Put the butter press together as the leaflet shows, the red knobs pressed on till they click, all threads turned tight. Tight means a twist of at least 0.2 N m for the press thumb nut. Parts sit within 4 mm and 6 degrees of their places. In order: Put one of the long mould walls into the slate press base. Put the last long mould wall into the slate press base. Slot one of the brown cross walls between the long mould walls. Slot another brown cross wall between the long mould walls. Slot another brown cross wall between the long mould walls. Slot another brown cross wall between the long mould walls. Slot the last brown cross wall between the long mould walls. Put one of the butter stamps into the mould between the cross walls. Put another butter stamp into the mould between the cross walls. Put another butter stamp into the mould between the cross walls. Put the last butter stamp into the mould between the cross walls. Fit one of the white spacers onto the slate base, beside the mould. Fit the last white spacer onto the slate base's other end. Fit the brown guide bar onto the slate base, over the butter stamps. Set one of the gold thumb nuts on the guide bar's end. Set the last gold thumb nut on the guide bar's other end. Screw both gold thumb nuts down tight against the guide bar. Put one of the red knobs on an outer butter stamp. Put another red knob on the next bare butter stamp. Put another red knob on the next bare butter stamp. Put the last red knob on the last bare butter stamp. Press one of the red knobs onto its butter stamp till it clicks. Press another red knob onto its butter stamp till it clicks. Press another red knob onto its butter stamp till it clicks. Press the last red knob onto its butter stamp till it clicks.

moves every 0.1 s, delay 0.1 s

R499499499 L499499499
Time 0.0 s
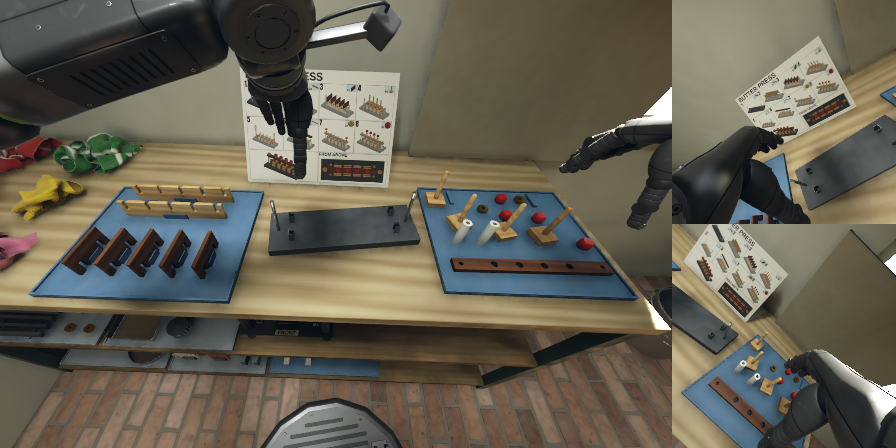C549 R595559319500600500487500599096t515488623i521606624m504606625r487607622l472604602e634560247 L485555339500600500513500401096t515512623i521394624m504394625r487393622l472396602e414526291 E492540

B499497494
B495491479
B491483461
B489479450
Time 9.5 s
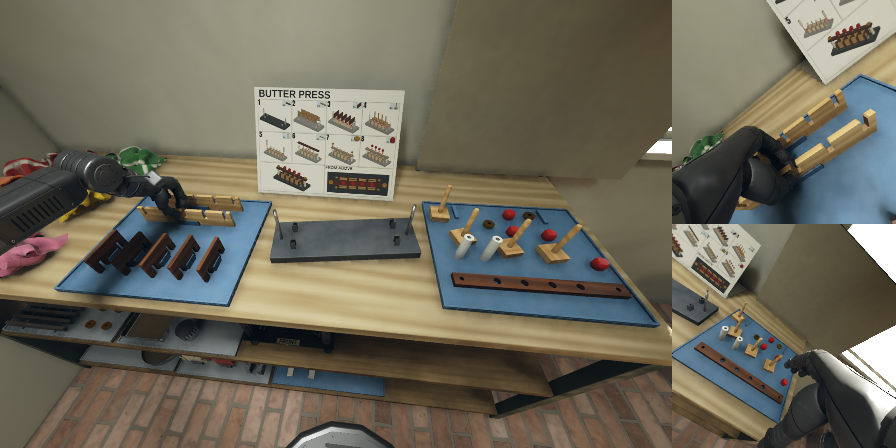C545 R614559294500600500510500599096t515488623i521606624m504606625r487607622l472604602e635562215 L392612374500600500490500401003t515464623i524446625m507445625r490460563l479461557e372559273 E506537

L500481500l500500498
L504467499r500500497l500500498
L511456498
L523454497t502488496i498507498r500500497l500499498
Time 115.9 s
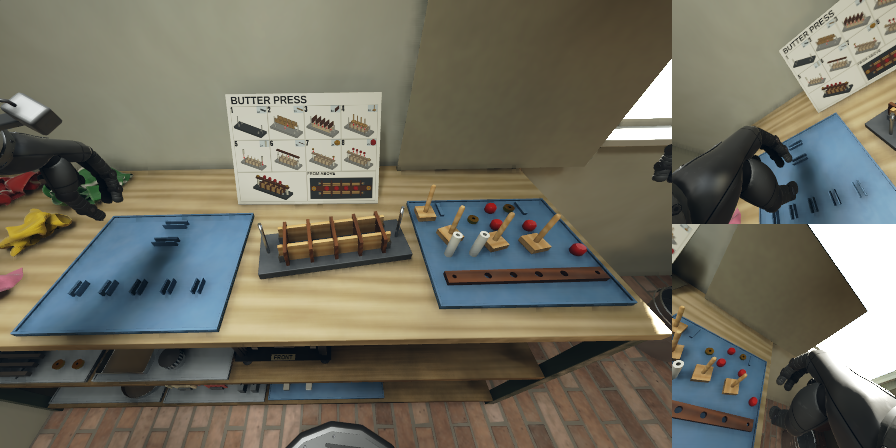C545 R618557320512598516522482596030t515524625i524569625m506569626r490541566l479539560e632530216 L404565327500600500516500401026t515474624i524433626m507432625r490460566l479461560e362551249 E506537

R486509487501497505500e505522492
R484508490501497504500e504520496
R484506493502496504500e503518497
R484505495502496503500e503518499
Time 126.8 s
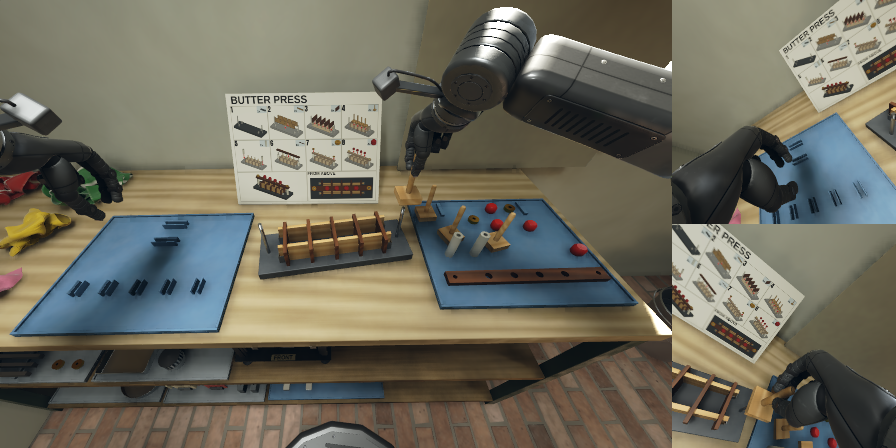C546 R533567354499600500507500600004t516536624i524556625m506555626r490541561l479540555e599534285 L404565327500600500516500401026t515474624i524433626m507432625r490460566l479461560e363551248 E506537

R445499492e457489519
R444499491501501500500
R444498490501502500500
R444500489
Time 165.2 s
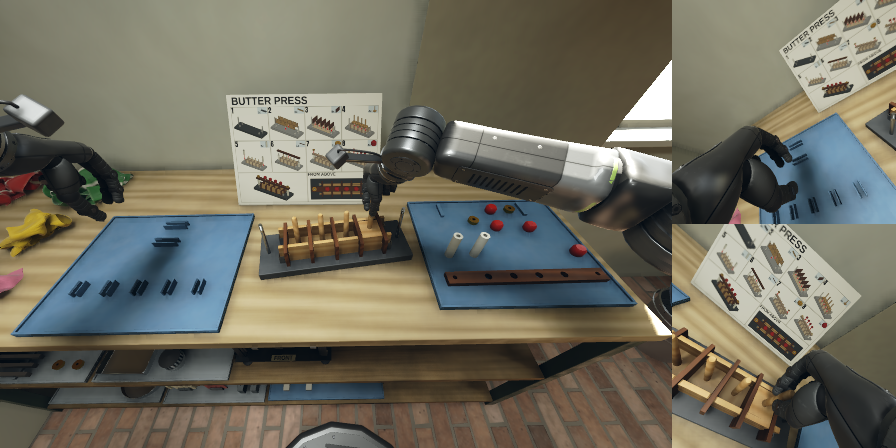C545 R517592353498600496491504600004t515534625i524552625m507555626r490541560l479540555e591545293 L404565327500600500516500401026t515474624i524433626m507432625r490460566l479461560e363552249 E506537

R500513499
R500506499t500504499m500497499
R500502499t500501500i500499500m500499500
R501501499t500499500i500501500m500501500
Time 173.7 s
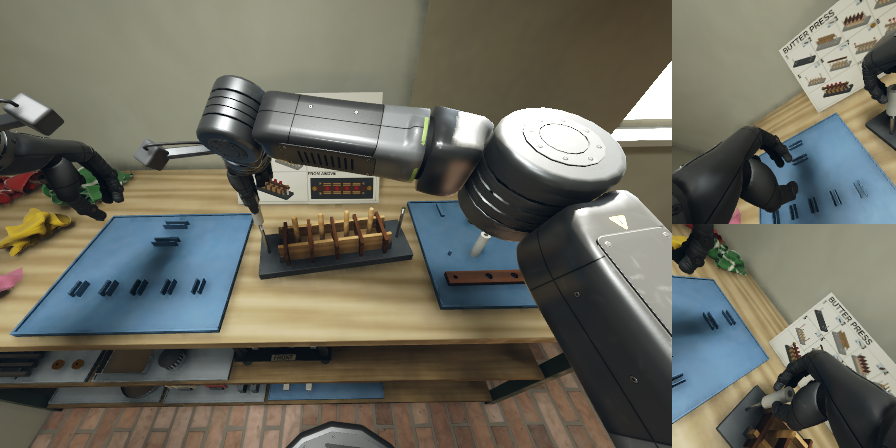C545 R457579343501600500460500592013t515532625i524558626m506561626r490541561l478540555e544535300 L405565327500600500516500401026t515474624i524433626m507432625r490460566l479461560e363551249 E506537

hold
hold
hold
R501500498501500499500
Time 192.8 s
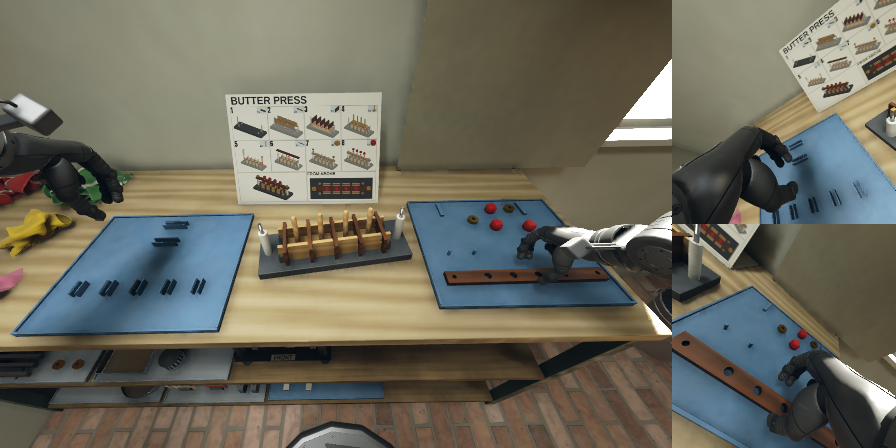C545 R601611327500600500498500600047t515516625i523578626m506578626r490540566l479539560e635556231 L404565327500600500516500401026t515474624i524433626m507432625r490460566l479461560e362552249 E506537

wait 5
R499499500
hold
hold
hold
R500509500
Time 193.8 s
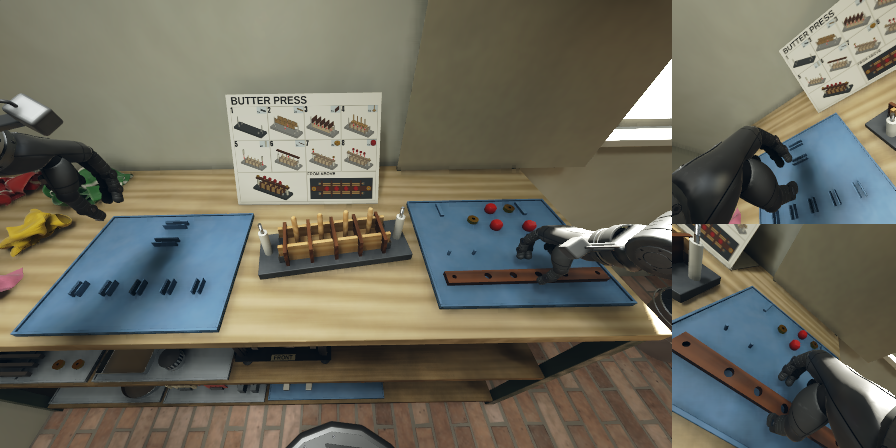C545 R601611327500600500498500600047t515516625i523578626m506578626r490540566l479539560e635556231 L404565327500600500516500401026t515474624i524433626m507432625r490460566l479461560e362552249 E506537

R500518500t500505500i500496500m500496500
R499520500t500507500i500494500m500494500
R500514500t500507500m500494500
R500507500t500505500i500493500m500494500
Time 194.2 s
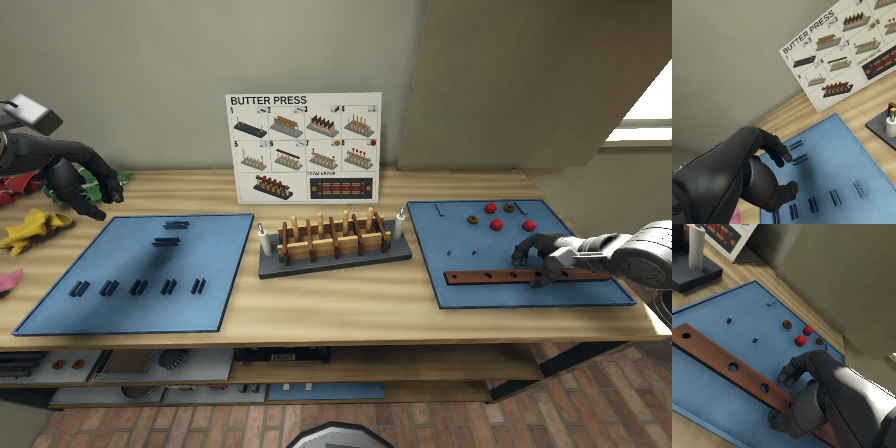C545 R601618327500600500498500600038t515521625i523574626m506573626r490540566l479539560e634558232 L404565327500600500516500401026t515474624i524433626m507432625r490460566l479461560e362552249 E506537

Rt500505500i500493500m500494500
Rt500500499i500493500m500494500
Ri500493499m500494499
Ri500492499m500498499
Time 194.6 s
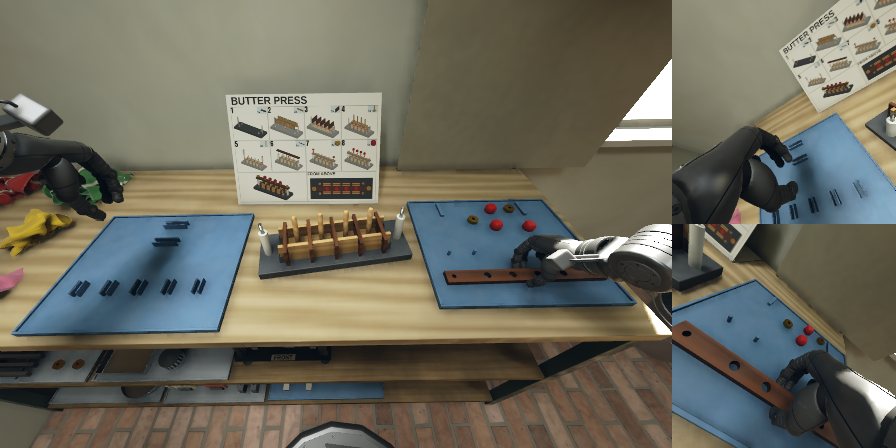C545 R601618328500600500498500600029t515523624i524567626m506566626r490540566l479539560e635558232 L404565327500600500516500401026t515474624i524433626m507432625r490460566l479461560e362552249 E506537

Rt500499500
Rt500502500i500499499m500498499
Rt501509499i499497499m500496499r500500499l500500498
Rt501515497i499495498m500494498r500500497
R500501499500500500500t501515497i499494498m500494498l501500497
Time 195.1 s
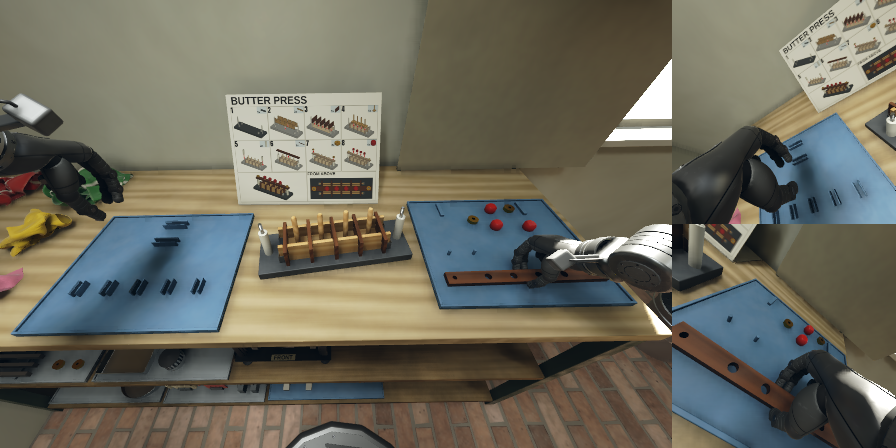C545 R601619328500600500498500600026t515523624i524564625m506564625r490540565l479539558e635558232 L404565327500600500516500401026t515474624i524433626m507432625r490460566l479461560e362552249 E506537

Rt501514497i499492498m500493498r500500497
Rr500500497l501500497
R501495499r500500497
R500486499m499493497r500500497l500500498e501493498
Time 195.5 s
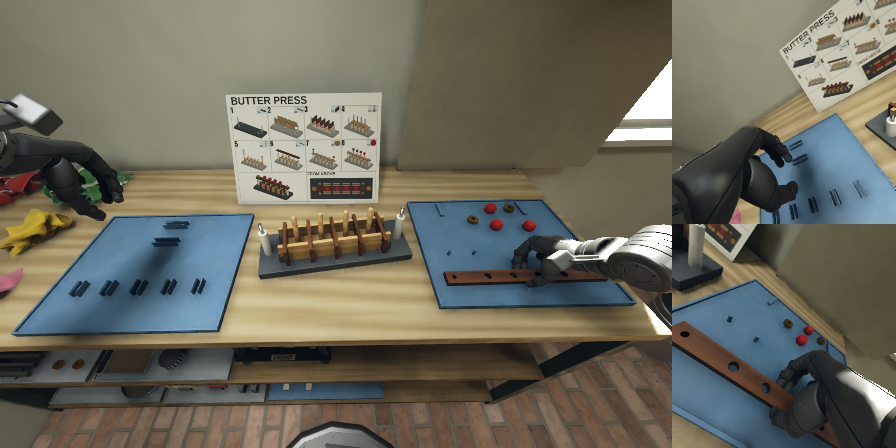C545 R601619328500600500498500600025t515524624i524564625m507564625r491540561l479539556e635558232 L404565327500600500516500401026t515474624i524433626m507432625r490460566l479461560e362552249 E506537

R499470500i499493498r500500497l500500498
R496455501
R490447502m500493498r499501498l500501498
R482446503
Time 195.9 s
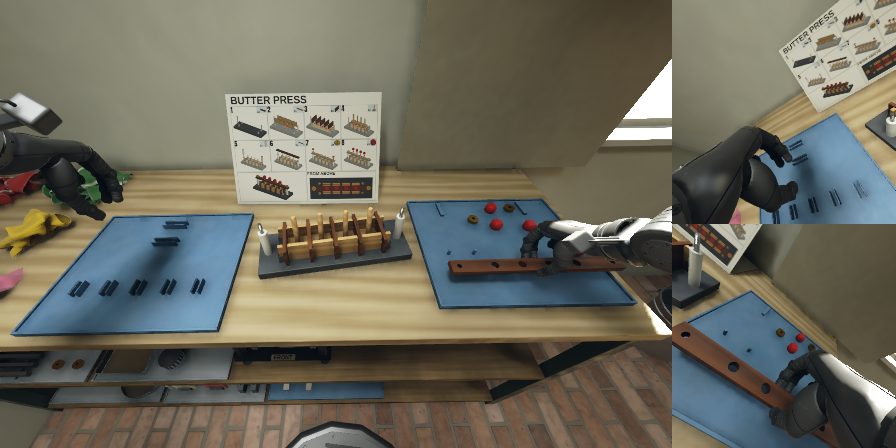C545 R599603328500600500498500600025t515523624i523564625m506564625r490540558l479540553e634554232 L404565327500600500516500401026t515474624i524433626m507432625r490460566l479461560e362552249 E506537

R473451505
R464458508r500501499l500501499
R456466510500499500500
R451473510500498500500e488486538
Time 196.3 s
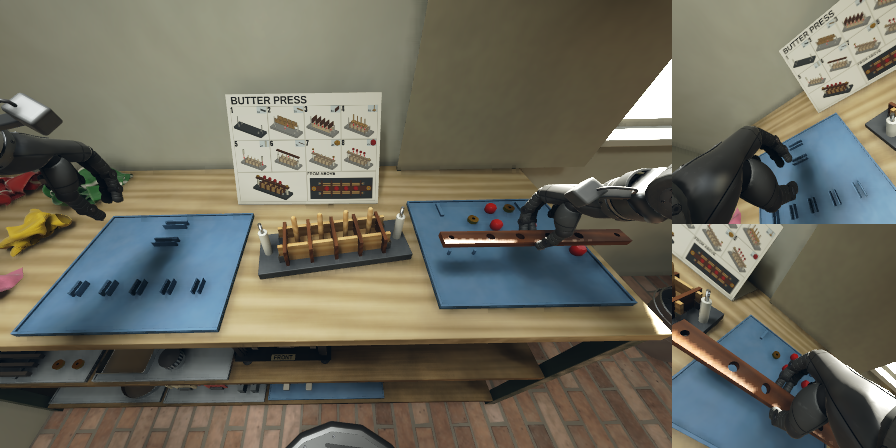C545 R586585331500600500498500600025t515523624i524564625m507564625r490541557l478541552e632551243 L404565327500600500516500401026t515474624i524433626m507432625r490460566l479461560e362551249 E506537

R448481510500497500500r500502499l500501499
R447486510500497500500
R445491511500497501500
R445494511500498501500
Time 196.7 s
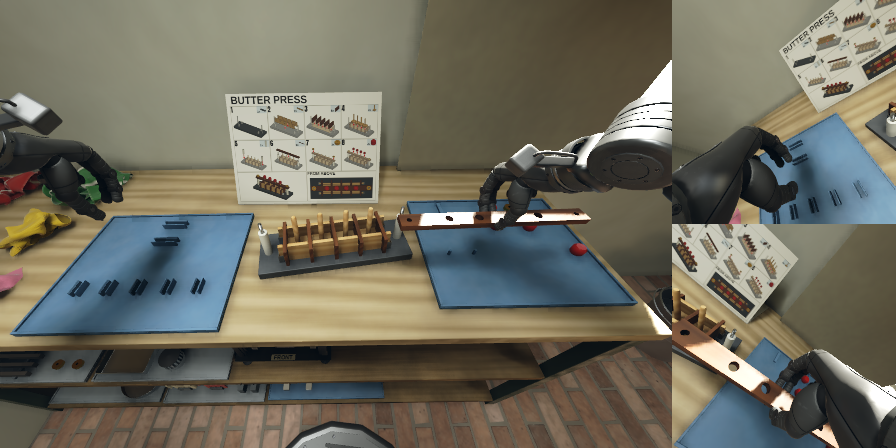C545 R564579335500600500494500600025t515523624i524564625m507564625r490543556l478542551e625546260 L404565327500600500516500401026t515474624i524433626m507432625r490460566l479461560e362551249 E506537

R445495511500498500500
R445495511500498500500e467489541
R446495511500498500500e465489538
R445495510501498500500e462490536
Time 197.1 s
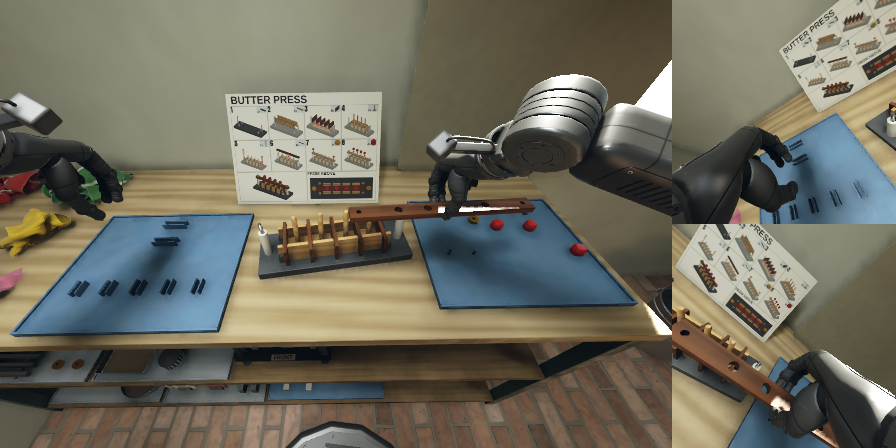C545 R541578340500600500491500600025t515523624i524564625m507564625r490543556l478542551e612543277 L404565327500600500516500401026t515474624i524433626m507432625r490460566l479461560e362551249 E506537

R445496510501498500500e458493535
R446496510500498501500e457493531
R446497510500497501500e456494528
R445498510501497501500e454495525
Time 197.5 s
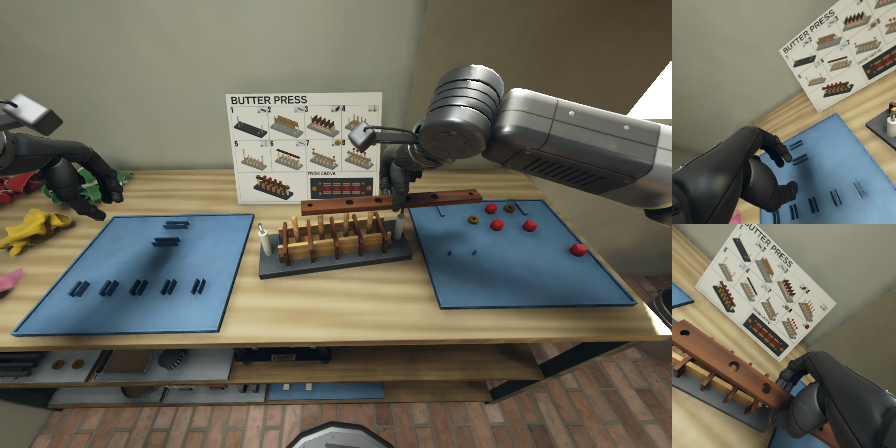C545 R518577345500600499488501599025t515523624i524564625m507564625r490543556l478542551e595540290 L404565327500600500516500401026t515474624i524433626m507432625r490460566l479461560e363551249 E506537

R446500510501497500500e453497522
R447503510e452499519
R458513508
R478525504
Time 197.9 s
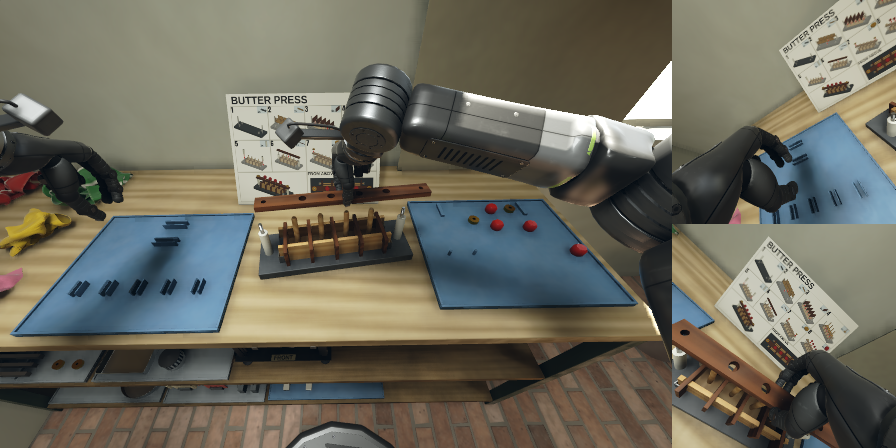C546 R497579349500600500485500599025t515523624i524564625m507564625r490543556l478542551e576540298 L404565327500600500516500401026t515474624i524433626m507432625r490460566l479461560e363551249 E506537

R495526500
R501516499
R501504499
hold
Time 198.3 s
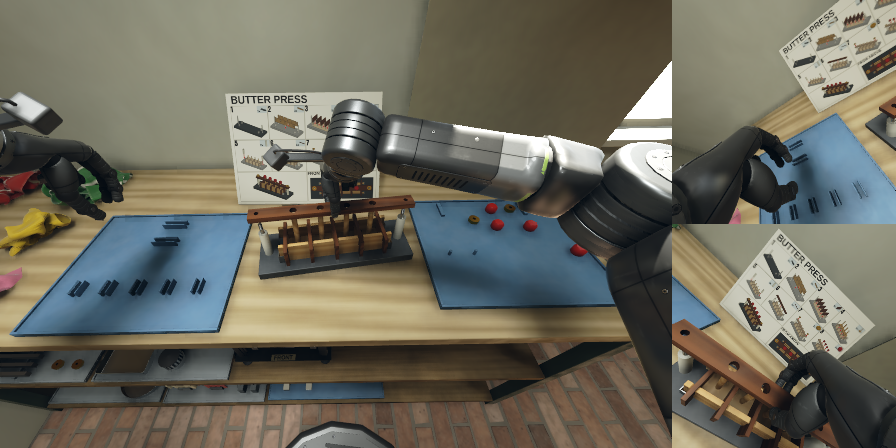C546 R496587350500600500485500599025t515523624i524564625m507564625r490543556l478542551e575544299 L405565327500600500516500401026t515474624i524433626m507432625r490460566l479461560e363551249 E506537

hold
R501499499
Ri499494499m499492497
hold
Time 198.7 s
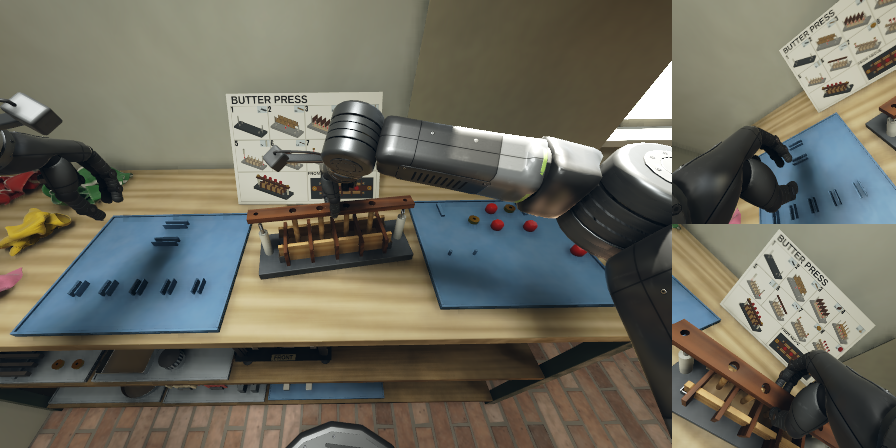C546 R496587350500600500485500599025t515523624i524564625m507564625r490543556l478542551e575544299 L405565327500600500516500401026t515474624i524433626m507432625r490460566l479461560e363551249 E506537

hold
hold
hold
hold
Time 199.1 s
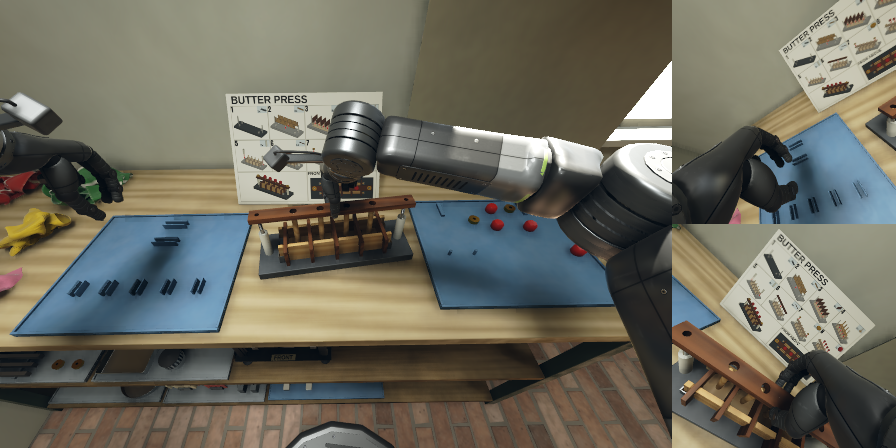C546 R496587350500600500485500599025t515523624i523564626m506564625r490543556l478542551e575544299 L405565327500600500516500401026t515474624i524433626m507432625r490460566l479461560e363551249 E506537

R502498498
hold
hold
hold
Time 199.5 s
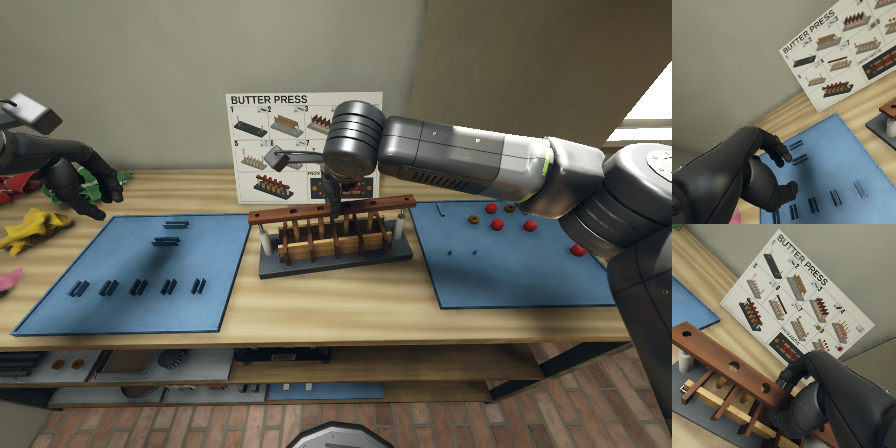C546 R496587349500600500485500599025t515523624i523564626m506564625r490543556l478542551e576544299 L405565327500600500516500401026t515474624i524433626m507432625r490460566l479461560e363551249 E506537

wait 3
R500500499501499501500
R500501500502499501500
hold
R501500500
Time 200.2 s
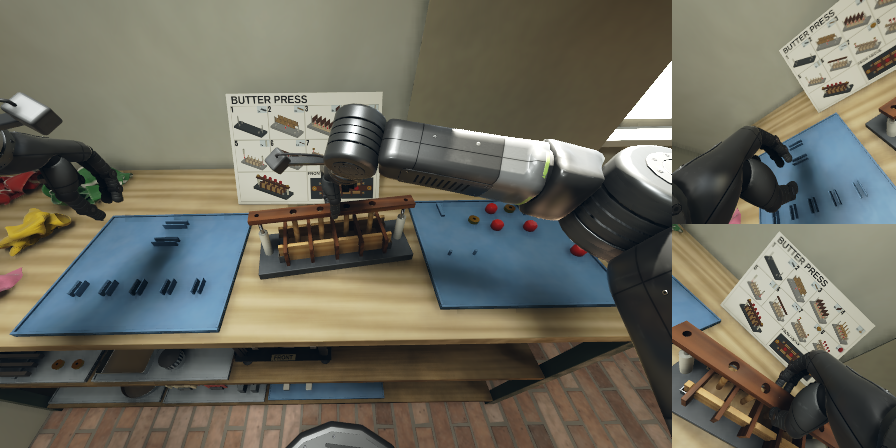C546 R496587350499600502484498599025t515523624i523564626m506564625r490543556l478542551e576544299 L405565327500600500516500401026t515474624i524433626m507432625r490460566l479461560e363551249 E506537

R501502499
R501504499
R501504499
R501502499
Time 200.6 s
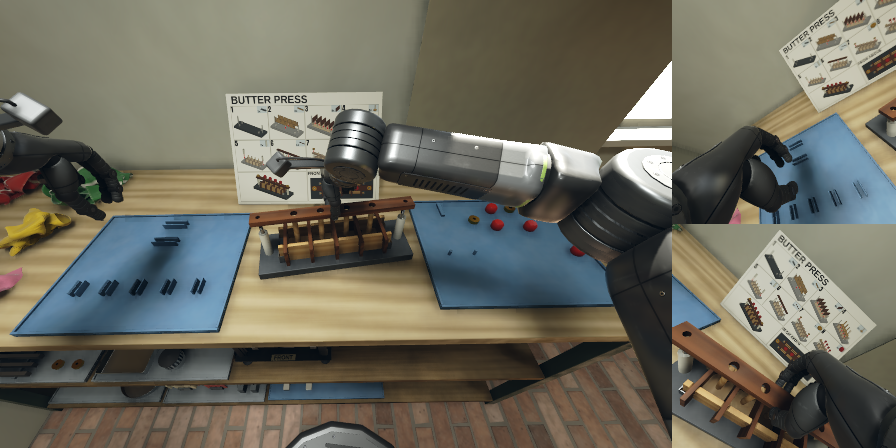C546 R496589350499600502484498599025t515523624i523564626m506564625r490543556l478542551e576545299 L405565327500600500516500401026t515474624i524433626m507432625r490460566l479461560e363551249 E506537

hold
hold
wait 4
R500499498501499500500t500514497i500494498m500492496
R500501498
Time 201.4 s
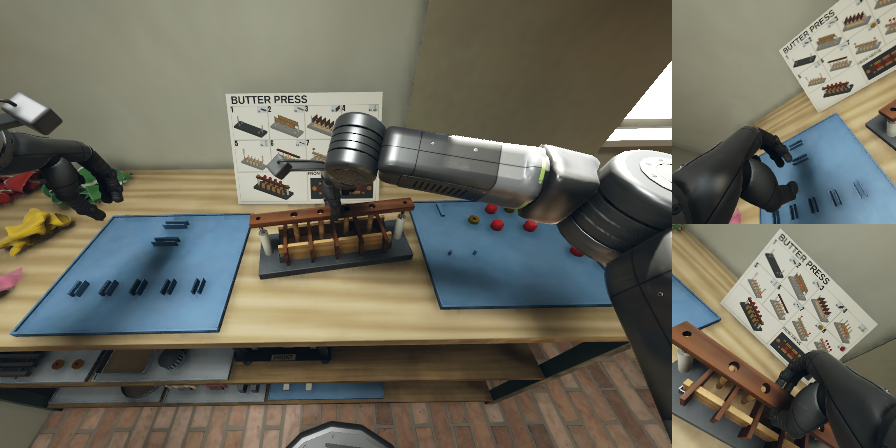C546 R496589350499600502484498599025t515523624i523564626m506564625r490543556l478542551e576546299 L405565327500600500516500401026t515474624i524433626m507432625r490460566l479461560e363551249 E506537

R501504499
R501504499
R501503499
hold
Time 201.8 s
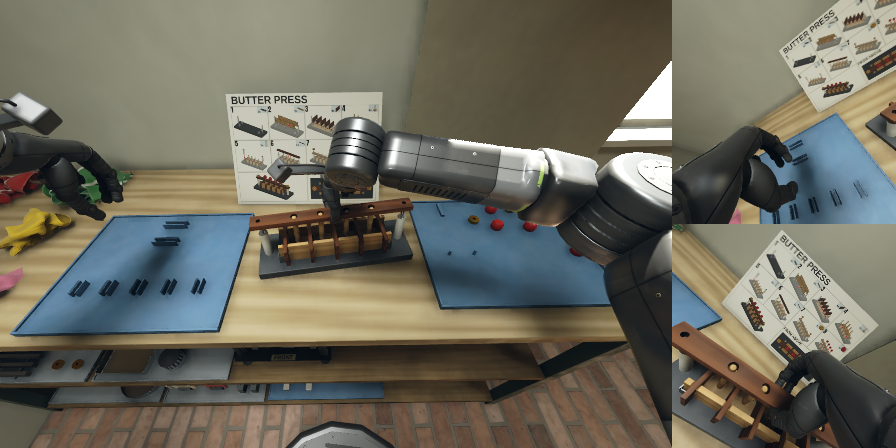C545 R495590350499600503483497599025t515523624i524563625m506563624r490543556l478542551e576547299 L405565327500600500516500401026t515474624i524433626m507432625r490460566l479461560e363551249 E506537

hold
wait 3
R502499499498501500500
R502497500497502500500
R502496500497501499500
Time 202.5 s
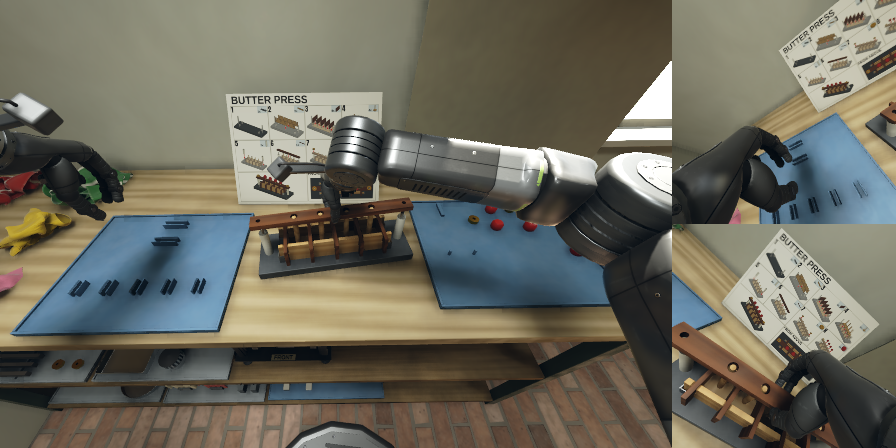C545 R496590350499600501484499599025t515523624i524563625m506563624r490543556l478542551e576546299 L405565327500600500516500401026t515474624i524433626m507432625r490460566l479461560e363551249 E506537

R501495499
hold
hold
hold
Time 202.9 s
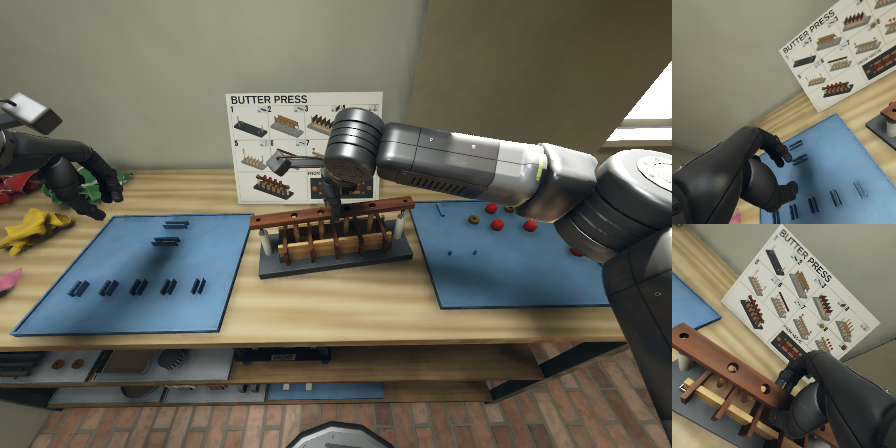C546 R496589350500600499485501599025t515523624i524563625m506563624r490543556l478542551e575546299 L405565327500600500516500401026t515474624i524433626m507432625r490460566l479461560e363551249 E506537

R501499500500501500500
hold
R501499499
hold
Rt501515497m500493498
hold
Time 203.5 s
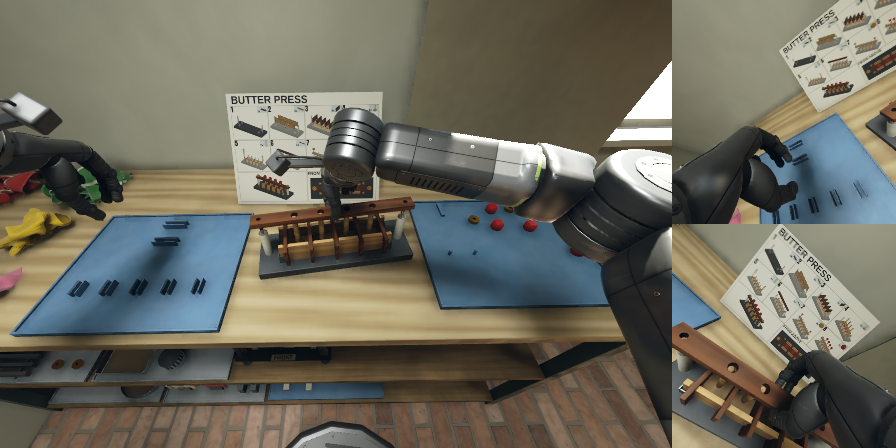C546 R496589350500600499486501599025t515523624i524563625m506563624r490543556l478542551e575546299 L405565327500600500516500401026t515474624i524433626m507432625r490460566l479461560e363551249 E506537

hold
hold
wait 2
R500498499501500500500
R500499498502501500500
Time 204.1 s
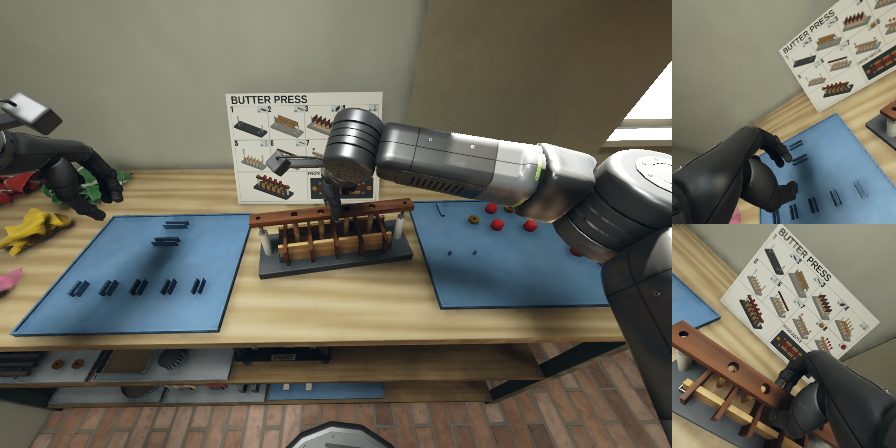C546 R496589350500600499486501599025t515523624i524564625m507564625r490543556l478542551e575546299 L405565327500600500516500401026t515474624i524433626m507432625r490460566l479461560e363551249 E506537

R500499498e498496500
hold
R501501499
R501505499
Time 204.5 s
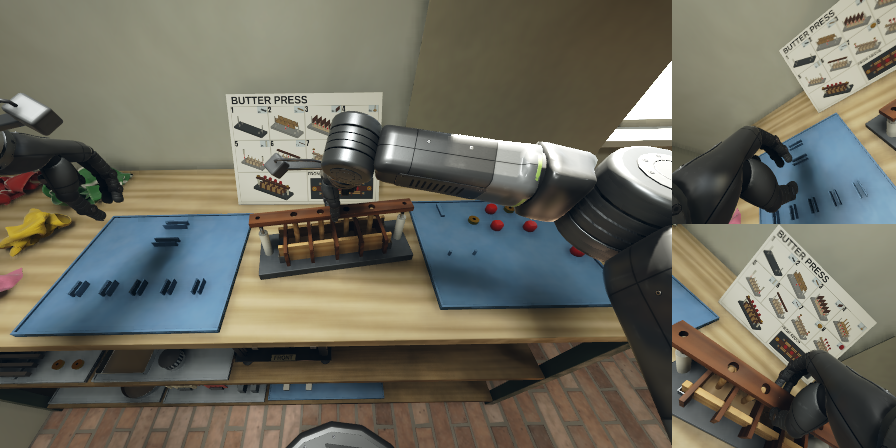C545 R496590350500600501486499599025t515523624i524564625m507564625r490543556l478542551e575545299 L405565327500600500516500401026t515474624i524433626m507432625r490460566l479461560e363551249 E506537

R501504499
R501502499
R501500499
hold
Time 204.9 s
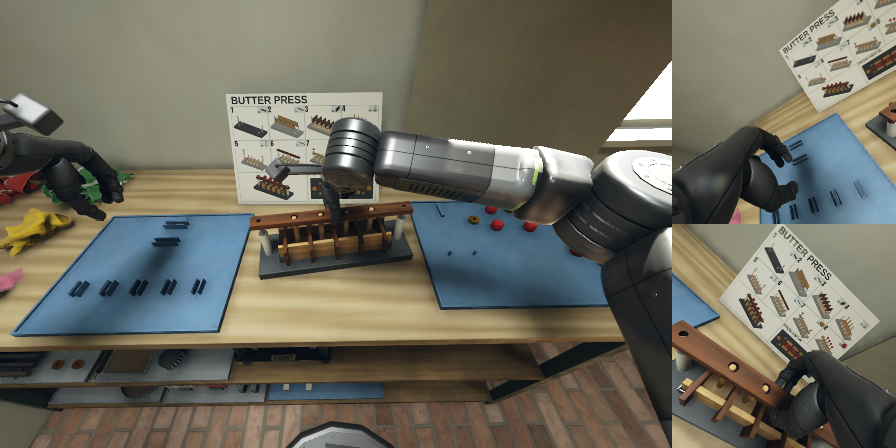C545 R496592350500600501486499599025t515523624i524564625m507564625r490543556l478542551e575546299 L405565327500600500516500401026t515474624i524433626m507432625r490460566l479461560e363551249 E506537

hold
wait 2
R501508499
R501516499
R501515499t502515497m499492497
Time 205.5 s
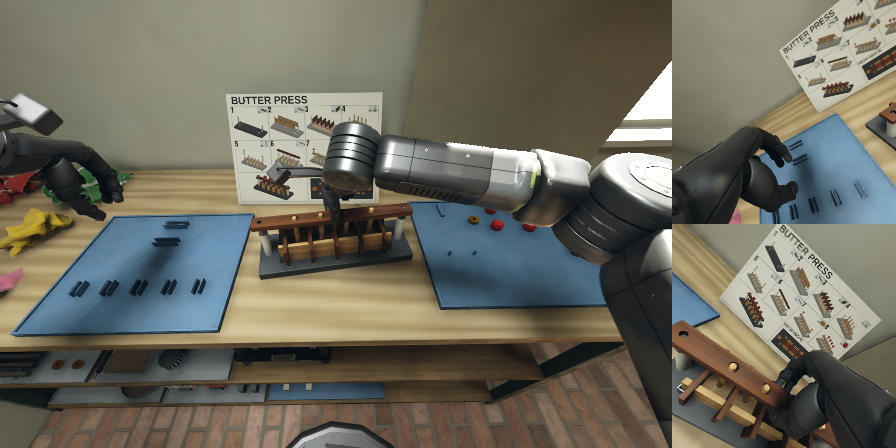C545 R496595350500600501486499599025t515523624i524564625m507564625r490543556l478542551e575548299 L405565327500600500516500401026t515474624i524433626m507432625r490460566l479461560e363551249 E506537

R501507499t502511498i499496499m499494498
R501502499t500504499i500499499m500498499
Rt500499500i500501500m500501500
Rt500499500i500501500
